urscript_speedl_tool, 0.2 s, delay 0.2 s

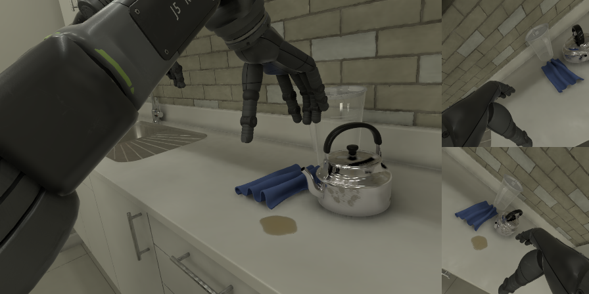R 68 107 434, 0 100 0, 77 0 63, 96, tips 15 -12 123, 21 106 124, 4 106 125, -13 107 122, -28 104 102. L -158 59 776, 0 100 0, -77 0 -63, 96, tips 15 12 123, 21 -106 124, 4 -106 125, -13 -107 122, -28 -104 102. Camera 353, -4 29 96, 99 12 0

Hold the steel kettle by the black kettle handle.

speedl(in_tool([0.000, 0.000, 0.000, 0.00, 0.00, 0.00]), a=5) # right
rq_move(0) # right
set_thumb([0.000, 0.000, 0.000]) # right
set_index([0.000, 0.000, 0.000]) # right
set_middle([0.000, 0.000, 0.000]) # right
set_ring([0.000, 0.000, 0.000]) # right
set_little([0.000, 0.000, 0.000]) # right
speedl(in_tool([0.000, -0.003, 0.098, -0.02, -0.01, 0.00]), a=5) # left
rq_move(0) # left
set_thumb([0.000, 0.000, 0.000]) # left
set_index([0.000, 0.000, 0.000]) # left
set_middle([0.000, 0.000, 0.000]) # left
set_ring([0.000, 0.000, 0.000]) # left
set_little([0.000, 0.000, 0.000]) # left
